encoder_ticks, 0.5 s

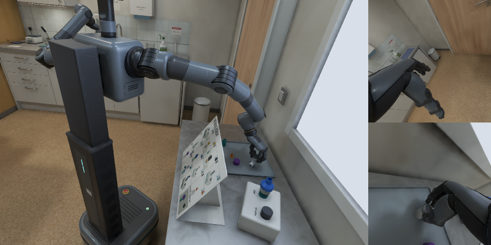R joints 48 83 -91 63 -112 55 -69, 423 -660 864, -1 -1 -100, -17 -98 1, 25, tips 17 26 124, 25 68 124, 6 67 125, -13 41 66. L joints -29 62 67 132 87 -96 11, 343 494 1264, 0 0 -100, -100 0 0, 96, tips 17 13 122, 29 -106 123, 6 -107 125, -18 -107 121. Torso joints 771. Base. Camera -501 -783 1526, 72 47 -50, 59 -81 8
2588,2992,1016,2768,773,2676,1264,25,17,26,124,25,68,124,6,67,125,-13,41,66,1717,2748,2810,3550,3042,958,2171,96,17,13,122,29,-106,123,6,-107,125,-18,-107,121,771,0,0,2048

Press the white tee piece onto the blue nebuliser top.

2606,3036,1025,2806,791,2723,1276,20,17,30,123,25,59,124,6,64,124,-13,41,66,1717,2748,2810,3551,3042,957,2170,96,17,13,122,29,-106,123,6,-107,125,-18,-107,121,771,0,0,2048
